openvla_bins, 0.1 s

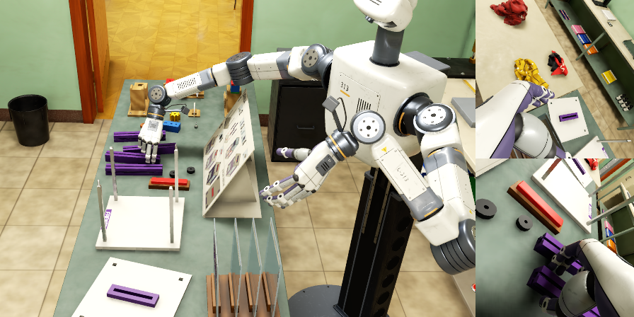R -313 -8 2009, -19 82 54, -7 54 -84, 40, tips 15 19 124, 24 74 126, 6 74 125, -10 40 66, -22 39 59. L 78 31 1189, -75 12 65, 32 -79 53, 96, tips 15 12 123, 21 -106 124, 4 -106 125, -13 -107 122, -28 -104 102. Base. Camera 1134, 5 -84 -54

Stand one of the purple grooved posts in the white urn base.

128 129 128 128 128 128 108 128 128 128 128 128 128 128 128 128 128 128 128 128 128 128 128 128 128 128 128 128 255 128 128 128 128 128 128 128 128 128 128 128 128 128 128 128 128 128 128
